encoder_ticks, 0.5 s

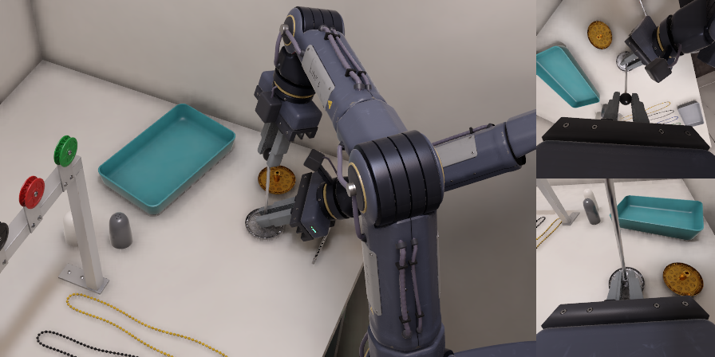R joints -39 59 14 88 46 -5 105, 441 319 24, 33 75 -57, 91 -41 0, 10. L joints -38 19 -44 81 -21 87 105, 442 318 182, -8 25 -97, -96 -28 1, 20. Torso joints 361. Camera -431 544 1137, 64 -17 -75, -20 -98 4
1607,2724,2212,3050,2568,1992,3247,10,1612,2269,1549,2972,1804,3040,3238,20,361

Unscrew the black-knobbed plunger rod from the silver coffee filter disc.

1606,2725,2209,3049,2569,1993,3247,0,1670,2376,1437,2844,2004,3174,3749,0,361
